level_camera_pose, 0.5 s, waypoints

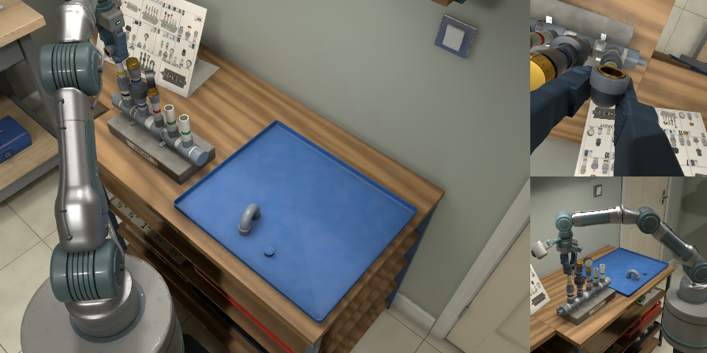R -418 924 1197, 0 100 0, -75 0 66, 27. Base. Camera 1209, 1 78 63, 100 -1 0
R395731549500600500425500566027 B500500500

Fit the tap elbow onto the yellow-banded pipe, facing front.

R396739549500600500425500566000
